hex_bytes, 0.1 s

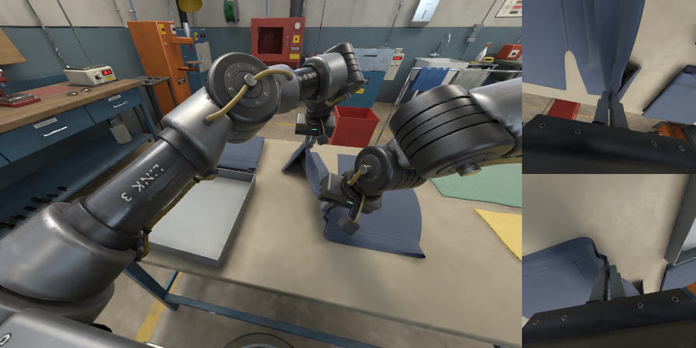R 173 357 292, -12 92 38, -96 -21 20, 6. L 171 317 542, 8 92 39, -98 0 21, 5. Base. Head 12 40. Camera 1294, 0 64 77, 100 0 0

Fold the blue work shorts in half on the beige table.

80081C809800800800F1580382C8007F08007D9F248008007E9800800
